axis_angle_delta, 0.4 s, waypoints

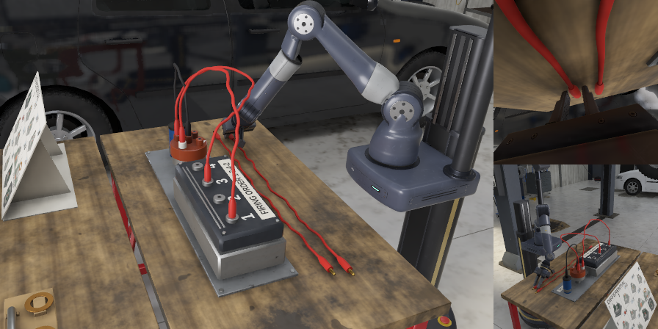R 411 -453 18, -1 -71 -71, 100 -1 0, 26. Base. Camera 1002 1025 779, -36 -80 -49, -92 39 3

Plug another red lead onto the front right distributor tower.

position: 0.0 -0.1 0.0; rotation: 0.32 -0.94 0.08 0.1; gripper: 0.0
